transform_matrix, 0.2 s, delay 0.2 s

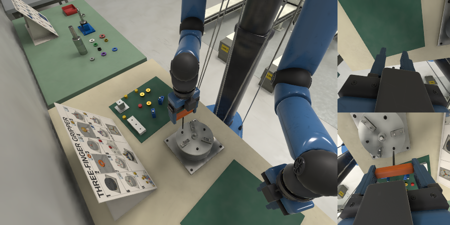R 452 72 221, 0 0 -100, 98 -21 0, 79. L 490 426 223, 0 0 -100, -48 -88 0, 35. Base. Camera 730 321 763, -37 -44 -82, -72 69 -5
right matrix: 0.207 0.978 -0.001 0.452 0.978 -0.207 0.000 0.072 0.000 -0.001 -1.000 0.221; gripper: 0.079
left matrix: 0.876 -0.482 0.001 0.490 -0.482 -0.876 -0.002 0.426 0.002 0.001 -1.000 0.223; gripper: 0.035
base: 0.000 0.000 0.000

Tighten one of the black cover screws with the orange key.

right matrix: 0.173 0.985 0.000 0.452 0.985 -0.173 0.000 0.072 0.000 0.000 -1.000 0.217; gripper: 0.069
